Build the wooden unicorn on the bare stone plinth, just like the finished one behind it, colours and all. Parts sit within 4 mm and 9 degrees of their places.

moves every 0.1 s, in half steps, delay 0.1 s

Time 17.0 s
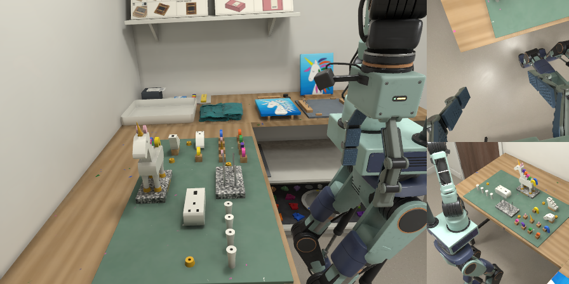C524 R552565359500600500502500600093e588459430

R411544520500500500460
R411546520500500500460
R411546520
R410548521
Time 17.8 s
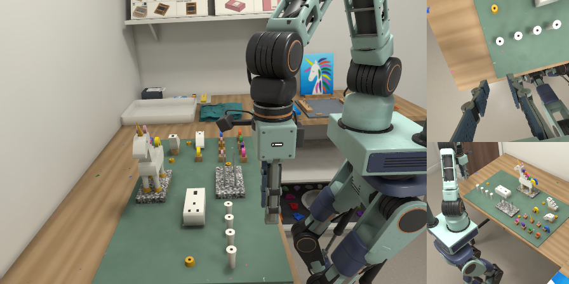C524 R514586368500600499501501600039e565471423

R411550520
R415550519
R416552521
R419554517
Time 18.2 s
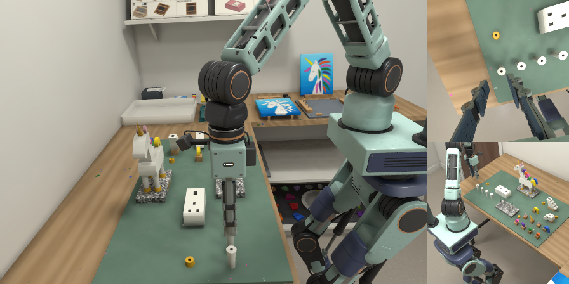C524 R494597373500600500501500600039e552482421

R427554516
R435556516
R449554513
R466548506
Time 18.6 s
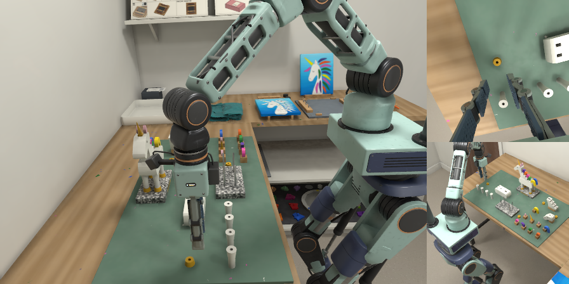C524 R480609376500600500502500600039e541494420

R482538503
R492530501
R500514500
hold
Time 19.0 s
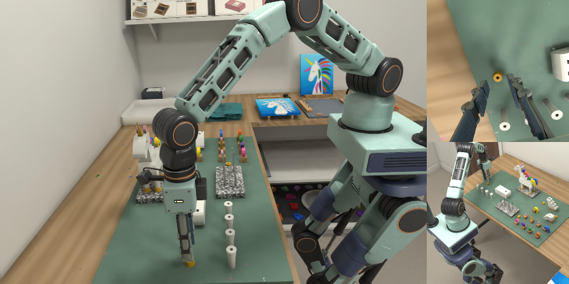C524 R478615377500600499502501600039e539498419

hold
R500500500
R500504500
R499520498
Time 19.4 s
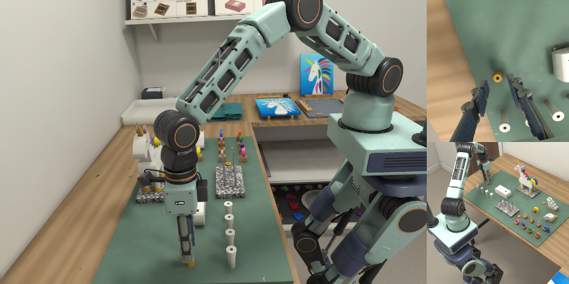C524 R478615377500600499502501600039e539498419

R499536498
R498538501502498499500
R498528501
R500516500
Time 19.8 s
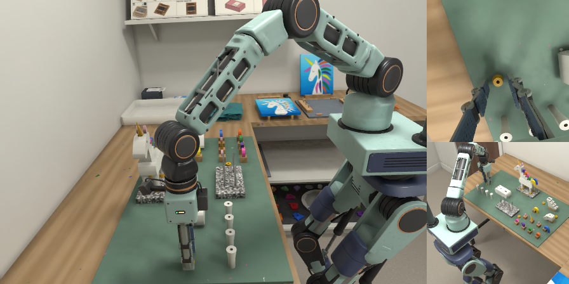C524 R478622376500600500501500600039e537503417

hold
hold
hold
R500500500500500500477
hold
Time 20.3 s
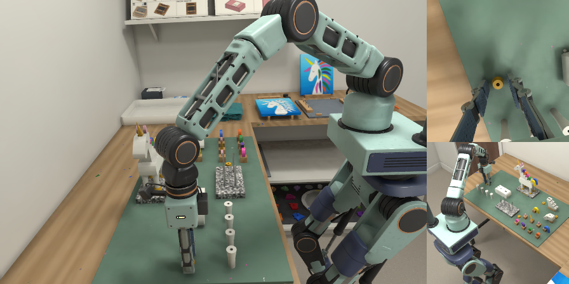C524 R478623376500600500501500600038e537503417

hold
hold
hold
hold
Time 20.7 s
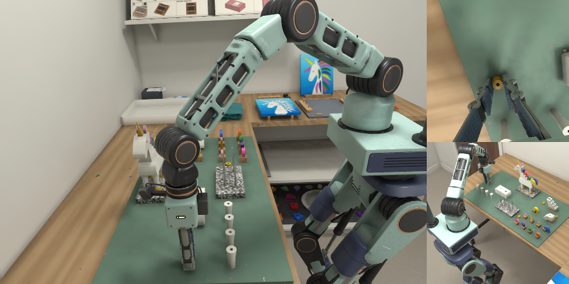C524 R478623376500600500501500600021e537503417

R500492500
R501480502
R504468511
R509462524
